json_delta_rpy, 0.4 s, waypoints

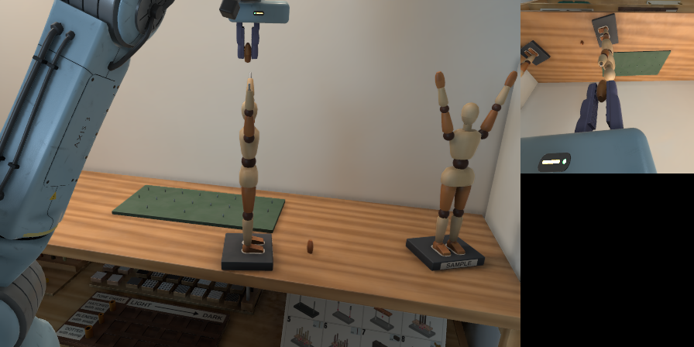R 495 -208 479, 13 4 -99, -23 97 0, 12. Camera -297 -430 541, 91 22 -34, 24 -97 2

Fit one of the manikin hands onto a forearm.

{"arm": {"position": {"x": 4.6, "y": -4.0, "z": -27.0}, "rotation": {"roll": 0.1, "pitch": 0.0, "yaw": 0.7}, "grip": 0.12}}
